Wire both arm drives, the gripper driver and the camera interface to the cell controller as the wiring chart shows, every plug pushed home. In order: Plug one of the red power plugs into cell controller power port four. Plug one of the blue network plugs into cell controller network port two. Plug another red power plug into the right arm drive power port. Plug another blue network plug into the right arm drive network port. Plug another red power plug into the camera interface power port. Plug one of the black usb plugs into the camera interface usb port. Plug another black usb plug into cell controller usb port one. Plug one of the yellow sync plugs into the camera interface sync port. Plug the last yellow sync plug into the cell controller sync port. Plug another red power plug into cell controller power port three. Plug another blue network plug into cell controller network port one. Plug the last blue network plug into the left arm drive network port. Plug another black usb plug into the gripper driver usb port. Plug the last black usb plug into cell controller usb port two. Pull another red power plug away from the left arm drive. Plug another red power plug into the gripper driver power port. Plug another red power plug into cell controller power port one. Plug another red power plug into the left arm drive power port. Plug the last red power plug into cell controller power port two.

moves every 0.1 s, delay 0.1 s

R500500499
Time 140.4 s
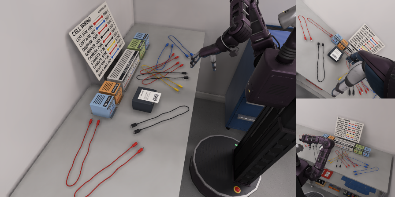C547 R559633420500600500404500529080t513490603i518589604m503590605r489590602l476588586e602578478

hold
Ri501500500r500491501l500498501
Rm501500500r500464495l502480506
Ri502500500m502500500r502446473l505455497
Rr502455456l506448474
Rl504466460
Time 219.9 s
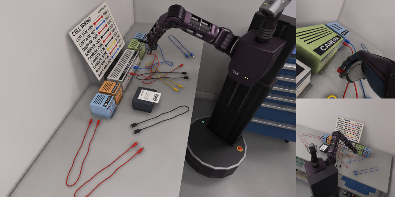C547 R499696544482598504526500596007t513529604i521548605m505548605r492534548l482534544e532604483

hold
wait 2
R496500502500500499500
R491501504
R488502505
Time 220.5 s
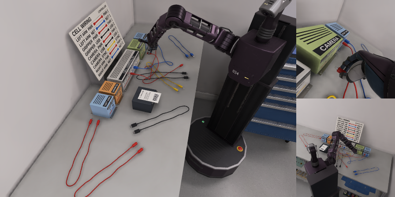C547 R498696545483598504526500596007t513529604i521548605m505548605r492534548l482534544e531605485

R488502504500499499500
R490501503
R492500502
R493500501
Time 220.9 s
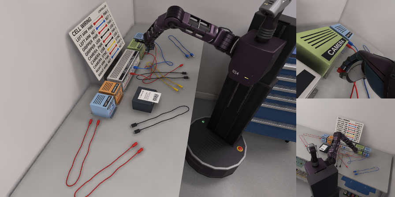C547 R493697546484599504526500597007t513529604i521548605m505548605r492534548l482534544e531608487

R495500501
R496499501
R497499501
R497499500
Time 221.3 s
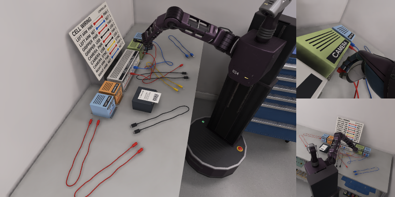C547 R491697547484599504526500597007t512529604i521548605m505548605r492534548l482534544e530609488

R498499500
hold
hold
Rt504521492i497488496m500490495r500501500l500501499
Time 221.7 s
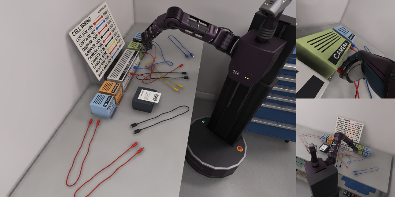C547 R491697547484599504526500597007t512529604i521548605m505548605r492534548l482534544e530609489

R499500499t505526488i496486494m500487493
R497500500t505527488
R495500500m499488494r499501499
R494500500
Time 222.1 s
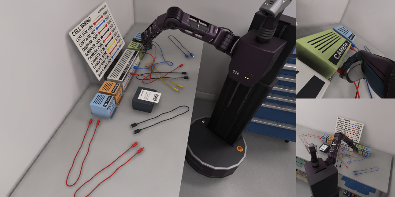C547 R490697547484599504526500597006t512529604i517547605m507547605r492535548l482535543e530609489

R493500500
R492501499
R491501499t507528487i500488495
R490501499
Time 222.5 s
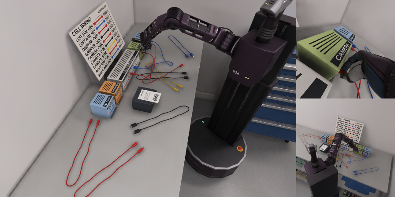C547 R489697548485599505526500596006t510529604i517547605m507548605r491536547l482535543e530611490

R490501499
hold
Rt509527488i498487495
hold
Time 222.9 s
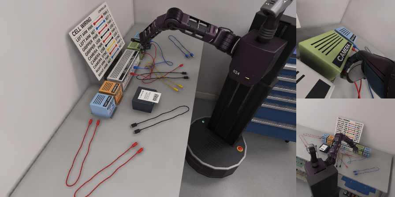C547 R488697548485599505527500596006t510529604i519548605m507548605r491536547l482535543e530611490

hold
R496500498
R499500498
R502500498t509527487m497487493
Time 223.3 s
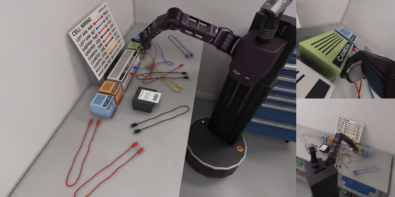C547 R488697548485599504526500597006t511529604i518548605m507548605r491536547l482535543e530611490

R504499498
hold
hold
hold
